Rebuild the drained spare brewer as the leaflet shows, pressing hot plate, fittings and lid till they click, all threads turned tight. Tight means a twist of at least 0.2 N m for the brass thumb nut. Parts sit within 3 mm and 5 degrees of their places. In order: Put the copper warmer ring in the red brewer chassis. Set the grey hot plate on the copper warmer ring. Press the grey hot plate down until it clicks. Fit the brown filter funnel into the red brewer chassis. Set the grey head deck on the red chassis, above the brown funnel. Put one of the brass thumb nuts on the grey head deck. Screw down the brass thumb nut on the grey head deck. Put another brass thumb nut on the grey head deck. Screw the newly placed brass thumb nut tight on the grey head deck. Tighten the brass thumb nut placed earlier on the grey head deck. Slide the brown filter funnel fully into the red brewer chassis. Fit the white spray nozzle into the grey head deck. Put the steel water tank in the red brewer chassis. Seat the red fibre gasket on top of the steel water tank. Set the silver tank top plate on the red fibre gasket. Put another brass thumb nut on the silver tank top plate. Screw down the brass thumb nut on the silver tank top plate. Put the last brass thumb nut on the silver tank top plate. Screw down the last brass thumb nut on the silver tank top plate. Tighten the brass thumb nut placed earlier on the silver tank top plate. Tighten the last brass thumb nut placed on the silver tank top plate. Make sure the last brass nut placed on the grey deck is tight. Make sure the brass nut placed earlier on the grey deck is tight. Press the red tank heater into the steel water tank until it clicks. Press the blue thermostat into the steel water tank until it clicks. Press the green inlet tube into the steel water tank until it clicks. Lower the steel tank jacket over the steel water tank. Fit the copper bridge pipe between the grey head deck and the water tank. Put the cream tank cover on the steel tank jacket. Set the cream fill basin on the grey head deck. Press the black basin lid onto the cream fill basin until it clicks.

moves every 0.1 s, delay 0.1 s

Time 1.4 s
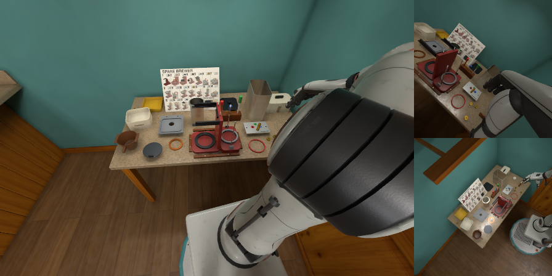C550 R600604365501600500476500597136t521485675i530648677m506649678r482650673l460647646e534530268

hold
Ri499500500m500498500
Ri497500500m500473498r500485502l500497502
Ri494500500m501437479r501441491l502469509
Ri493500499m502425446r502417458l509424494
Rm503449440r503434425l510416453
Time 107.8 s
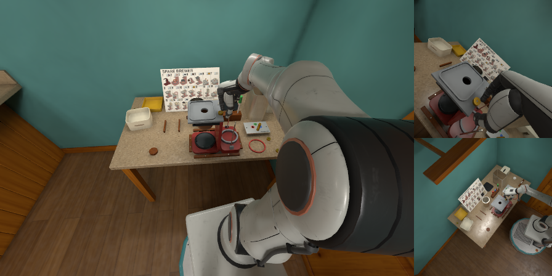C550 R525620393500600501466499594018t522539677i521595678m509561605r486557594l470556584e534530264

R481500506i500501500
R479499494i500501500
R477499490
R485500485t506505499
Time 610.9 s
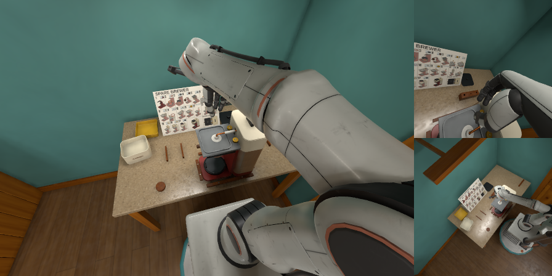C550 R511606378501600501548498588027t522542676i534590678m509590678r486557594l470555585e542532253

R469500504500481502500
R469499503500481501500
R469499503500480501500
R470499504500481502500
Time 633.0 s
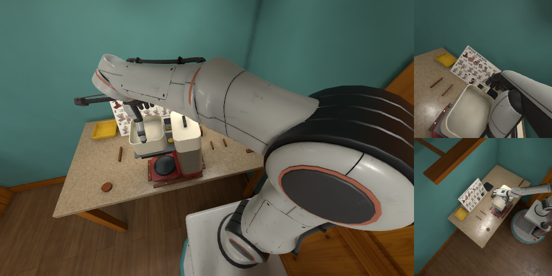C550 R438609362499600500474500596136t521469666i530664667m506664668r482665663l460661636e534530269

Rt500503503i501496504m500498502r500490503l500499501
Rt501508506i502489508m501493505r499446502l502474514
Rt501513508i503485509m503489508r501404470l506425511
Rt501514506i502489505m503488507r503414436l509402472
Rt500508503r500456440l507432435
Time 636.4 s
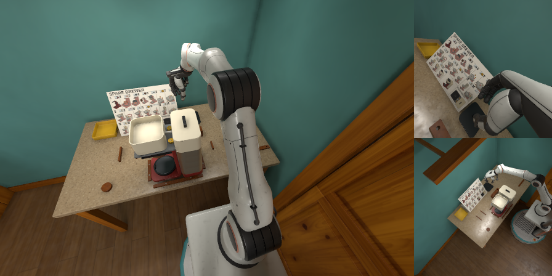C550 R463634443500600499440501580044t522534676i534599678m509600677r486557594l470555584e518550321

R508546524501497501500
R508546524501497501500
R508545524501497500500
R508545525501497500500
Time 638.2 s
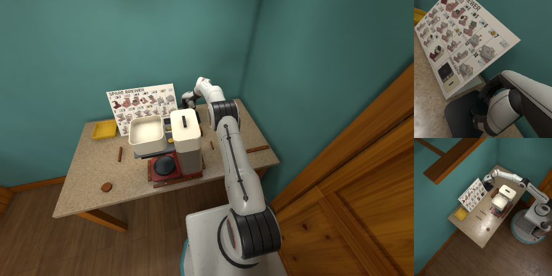C550 R471685468500600500431500573046t521533676i533600678m509600677r486557594l470555585e518592351

hold
hold
R500500499
R501505499
R501511500
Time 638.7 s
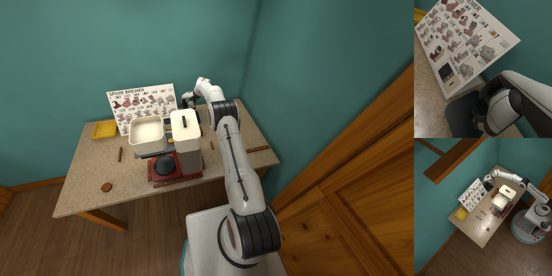C550 R471685468500600500431500573046t521533676i533600678m509600677r486557594l470555585e518592351

R502517500501500500500
R502519500
R501517499
R501513499
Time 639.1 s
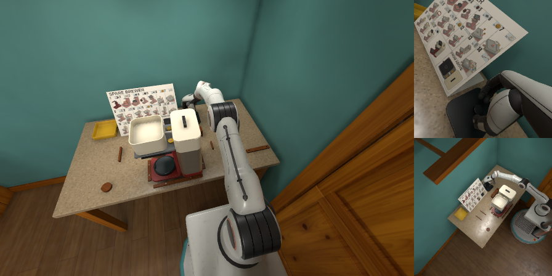C550 R471692468500600500431500572046t521533676i533600678m509600677r486557594l470555585e518595352

R501508499
R501505499
hold
R500499500
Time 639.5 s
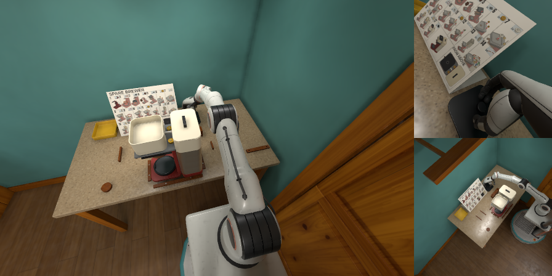C550 R471697468500600500431500572046t521533676i533600678m509600677r486557594l470555585e518598352

hold
hold
Rt500502500i500497500m500498500
Rt500504500i500495500m500496500
Rt500504500i500495500
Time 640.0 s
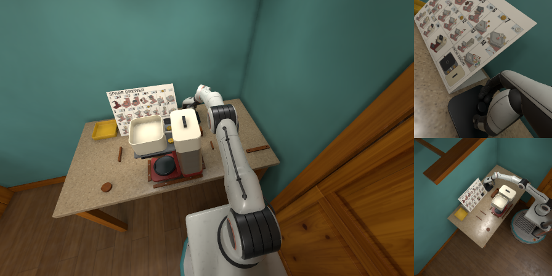C550 R471697469500600501431499573045t521534676i533599678m509600677r486557594l470555585e518598353

Rt500504500i500495500m500496500
Ri500495500m500496501
Rt500503501i500494500m500496501
Rt500503500i500494500m500495500
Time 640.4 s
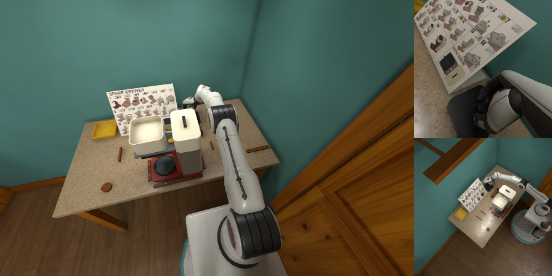C550 R471697469500600501431499573034t522538676i533592678m509594678r486557594l470555585e518598353

Rt500505500i500494500m500494500
Rt499506500i500494500m500494500
Rt499501500i500497500m500495500
Rt500500499i500499499m500494499
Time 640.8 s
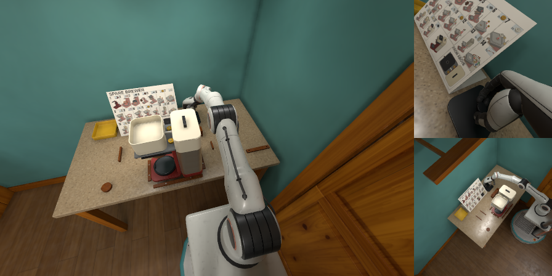C550 R471697469500600500431499573024t522542677i534586679m509587678r486557594l470555585e518598353

Rt501512497i499493498m500495498r500500498l500500499
Rt502523494i498490497m500493496r500500496l501500496
Rt502523494i498490497m500493496r500500496
Ri498489497m499491496r500500496l501501496
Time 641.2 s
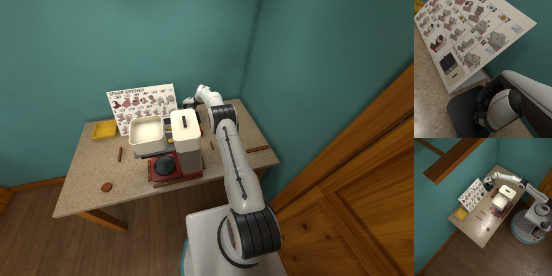C550 R471697469500600500431500573021t522543677i534584678m509585678r486557592l470556583e518598353

Rr500500496l501501496
Rr500501496
Ri498489496r500501496l500501497
Rt502522494r500501496l500501497
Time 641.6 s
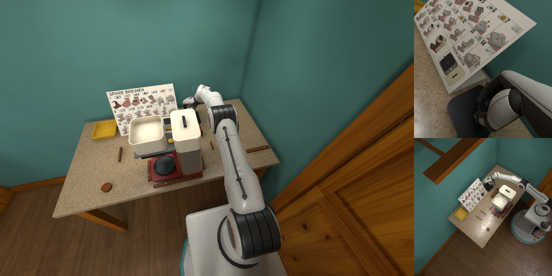C550 R471697469500600501431499573020t521543677i534584679m508585678r486557586l470557578e518598353

R501499499500500499500
R501497499t503523493r499501497l500501497
R500492499t503524493i498488496m500490496r499501497
R500482499r499502498l500501498
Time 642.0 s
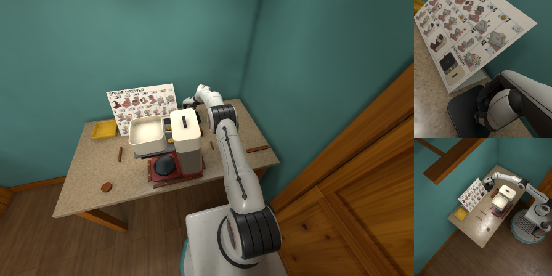C550 R471697469500600500431500573020t521543677i534584678m508585678r486558582l470558574e518598352

R500471499t503525492l500501499
R500459499t503526492i497487495m500489495r500502499
R500450499t504529490i497485494m499487494r500502499
R500445499
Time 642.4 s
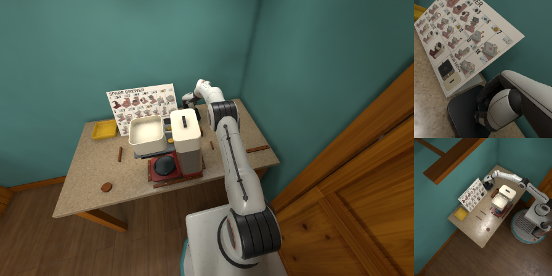C550 R471686469500600501431500573020t521544677i534584678m509585678r486560580l469559573e518591351

R499444498i497485495
R498443496
R497444492
R496445487
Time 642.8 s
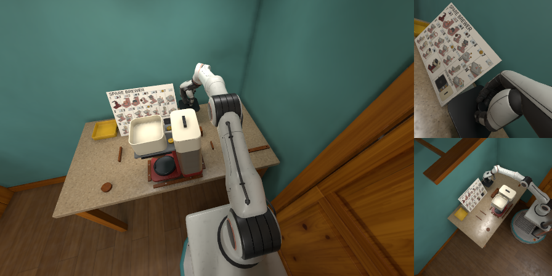C550 R470662468500600501431500573019t521544676i534584679m508585678r486561580l469559572e518582347

R495445482
R494446480
R493446479
R493447478
